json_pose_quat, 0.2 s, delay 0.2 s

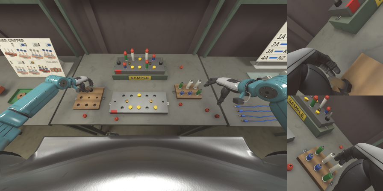R 360 -367 202, 0 0 -100, 98 20 0, 96, tips 15 -12 123, 23 106 124, 6 106 125. L 498 401 56, 0 0 -100, -98 18 0, 41, tips 15 -19 124, 24 -75 125, 7 -75 125. Base. Head 0 60. Camera 96 0 636, 50 0 -87, 0 -100 0
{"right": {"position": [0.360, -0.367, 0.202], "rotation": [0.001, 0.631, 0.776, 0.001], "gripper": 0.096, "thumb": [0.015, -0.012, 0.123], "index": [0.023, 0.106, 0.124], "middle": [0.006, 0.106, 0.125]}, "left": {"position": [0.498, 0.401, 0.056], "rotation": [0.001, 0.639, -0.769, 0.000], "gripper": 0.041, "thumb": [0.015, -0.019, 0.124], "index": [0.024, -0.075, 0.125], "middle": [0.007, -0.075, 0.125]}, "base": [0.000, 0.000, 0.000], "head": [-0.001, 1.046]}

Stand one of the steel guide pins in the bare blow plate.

{"right": {"position": [0.360, -0.367, 0.201], "rotation": [0.000, 0.631, 0.776, 0.002]}, "left": {"position": [0.498, 0.401, 0.038], "gripper": 0.019, "thumb": [0.015, -0.030, 0.124], "index": [0.024, -0.065, 0.125], "middle": [0.007, -0.064, 0.125]}}
